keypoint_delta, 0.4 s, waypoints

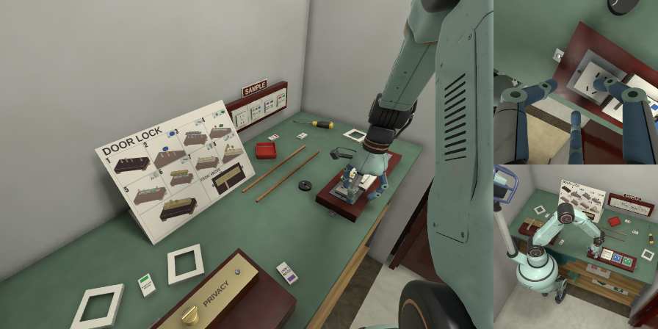R 295 482 477, -10 99 -6, 71 12 70, 64, tips 0 -40 147, 35 19 146, -35 21 147. Base. Camera 547, -4 60 80, 100 6 0

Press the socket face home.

R477473497466492463538506523t500478500i521516501m481510500 B500500500
